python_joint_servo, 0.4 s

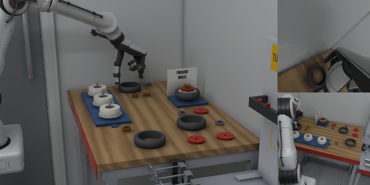R joints -23 19 94 -7 36 -14, 670 290 60, -1 -1 -100, 90 44 -1, 78, tips 21 -2 177, 21 134 178, 9 62 105, -14 57 94, -30 56 85. Torso joints 383. Base. Camera 220 -1579 590, 24 92 -30, 97 -26 -2
arm.servo_j([-0.405, 0.324, 1.645, -0.115, 0.620, -0.238])
arm.gripper.move(0.078)
arm.move_thumb(0.021, -0.002, 0.177)
arm.move_index(0.021, 0.134, 0.178)
arm.move_middle(0.009, 0.062, 0.105)
arm.move_ring(-0.014, 0.057, 0.094)
arm.move_little(-0.030, 0.056, 0.085)
torso.move(0.383)
base.move(0.000, 0.000, 0.000)

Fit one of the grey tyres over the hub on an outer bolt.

arm.servo_j([-0.405, 0.340, 1.688, -0.084, 0.546, -0.227])
arm.move_index(0.022, 0.134, 0.178)
arm.move_little(-0.030, 0.056, 0.084)
